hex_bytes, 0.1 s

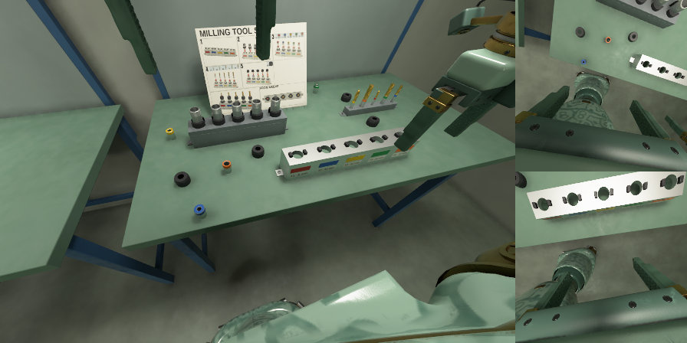R 296 189 231, -2 100 0, 95 2 33, 110. L -51 61 211, 0 100 0, 95 0 32, 110. Base. Camera 421, 0 78 63, 100 0 0

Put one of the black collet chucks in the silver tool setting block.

80982980885684C7D1000800800800800800800000800800800
